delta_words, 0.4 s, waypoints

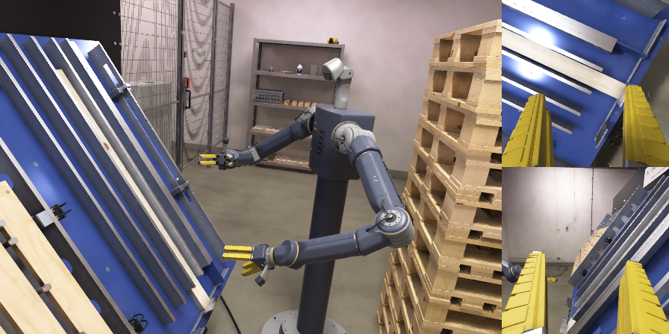R -125 456 1522, -23 -22 -95, -97 9 22, 110. L -9 736 1167, -84 41 36, 54 74 40, 110. Camera 1575, 2 30 95, 100 -8 0

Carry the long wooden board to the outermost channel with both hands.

R left 22 down 58 near 92 tipaway 2 cw 8 tipright 25 open 1 L left 20 down 49 away 8 tipaway 11 ccw 15 tipright 13 open 1
